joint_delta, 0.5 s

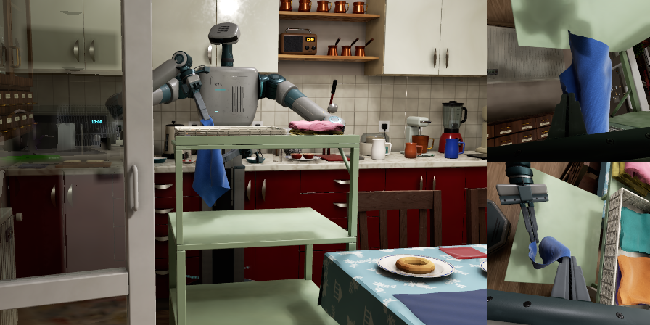R joints 69 44 -45 121 -98 98 -26, 585 -178 1217, 30 34 -89, 95 0 32, 2. L joints 60 31 -93 121 9 -31 -126, 523 -121 1027, 37 -85 -38, 92 40 0, 2. Torso joints 839. Base. Camera 2793 -467 1301, -97 20 -12, 20 98 1

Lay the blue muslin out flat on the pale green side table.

R489516500503490494482498 L777502314494798555416498 B500500500
